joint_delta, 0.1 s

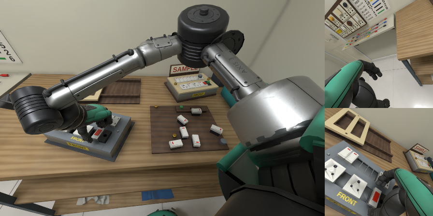R joints 114 19 -109 111 74 -99 138, 451 -42 75, 0 2 -100, 67 -74 -1, 58, tips 15 10 124, 23 81 125, 6 85 126, -10 41 64, -22 40 57. L joints 86 107 -65 106 97 -64 0, 422 521 194, 0 0 -100, -100 0 0, 55, tips 15 -12 124, 24 -81 126, 6 -82 125, -10 -40 66, -21 -39 60. Torso joints 229. Base. Head -35 37. Camera 133 -50 435, 56 -46 -68, -57 -82 8

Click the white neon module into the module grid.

R519495527503551497500497t500501500i500500500m500497500r500500501l500500500 L500500500499501500499501t500501500i500500500m500499500r500500500l500500500 B500500500
